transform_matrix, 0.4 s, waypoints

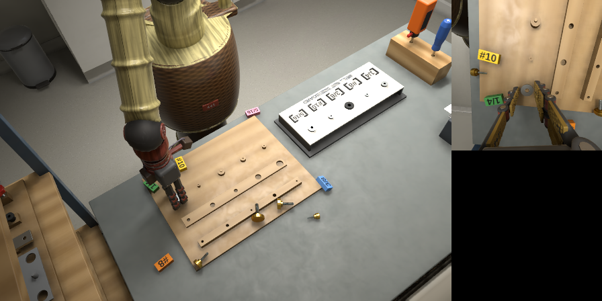R 508 -246 37, 0 0 -100, 96 26 0, 36. Base. Camera 1026 -256 891, -55 19 -81, 45 89 -9
matrix: -0.262 0.965 0.001 0.508 0.965 0.262 0.003 -0.246 0.002 0.002 -1.000 0.037; gripper: 0.036
base: 0.000 0.000 0.000

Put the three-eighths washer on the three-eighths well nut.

matrix: -0.263 0.965 0.003 0.508 0.965 0.263 0.001 -0.246 0.001 0.003 -1.000 0.039; gripper: 0.027
